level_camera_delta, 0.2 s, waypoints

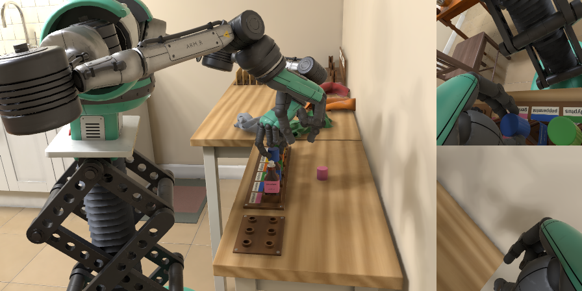R 133 271 737, 0 100 1, 100 0 10, 11, tips 15 29 124, 15 65 126, 6 44 74, -10 40 66, -21 39 60. L 114 412 1025, -1 100 0, 93 1 37, 24, tips 16 -26 125, 23 -65 125, 6 -65 125, -10 -40 63, -21 -39 57. Camera 524, -2 35 93, 100 7 0

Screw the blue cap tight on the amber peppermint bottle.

R500500500500500500499t500500500i499500499m500500500r500500500l500500500 L500500500501502500502t500501500i500499500m500498500r500500500l500500500
